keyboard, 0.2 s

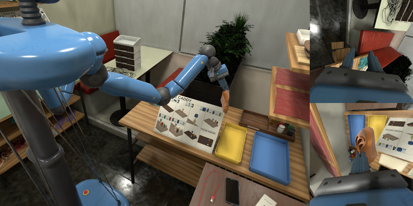R 396 483 873, 56 82 -15, -79 57 21, 3. L -455 645 1288, 31 79 54, 39 -62 68, 40. Base. Camera 915, 1 56 83, 100 -2 0

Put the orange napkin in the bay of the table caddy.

R> x3 B 21 -44 2.0
